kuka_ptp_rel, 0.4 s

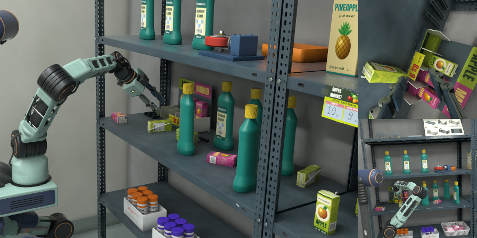R joints 88 46 118 116 -73 53 -76, 560 -30 109, 75 3 -66, 52 59 61, 53. Torso joints 43. Base. Camera -351 -1632 532, 52 82 -25, 85 -53 3

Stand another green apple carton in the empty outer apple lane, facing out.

PTP_REL {A1 0.21, A2 0.59, A3 1.79, A4 0.58, A5 0.21, A6 4.83, A7 -15.24}
